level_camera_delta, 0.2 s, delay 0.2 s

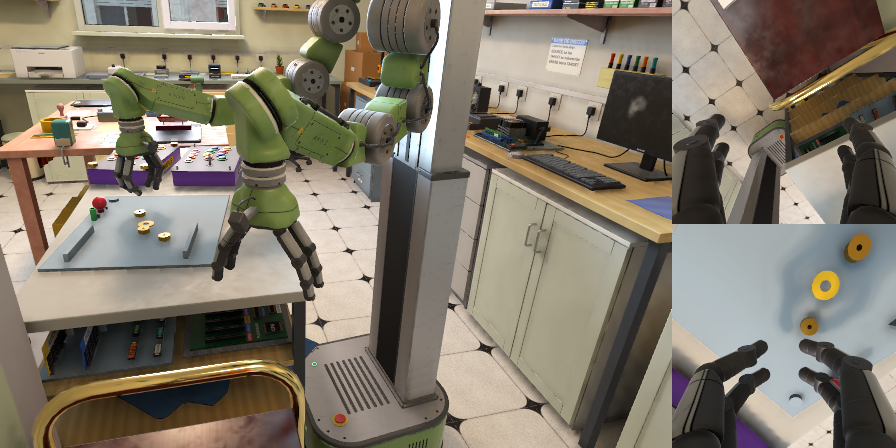R -495 420 1136, 2 100 3, -57 3 -82, 34, tips 18 -25 147, 18 25 146, -18 25 146, -18 -25 147. L -91 356 592, 0 100 0, -95 0 31, 126, tips 18 74 147, 18 -74 147, -18 -74 147, -18 74 147. Base. Camera 494, 1 41 91, 100 -3 0

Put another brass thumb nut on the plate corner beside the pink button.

R488511460497489502501t500501500i500500500m500501501r500500501 L500500500500500500500 B500500500
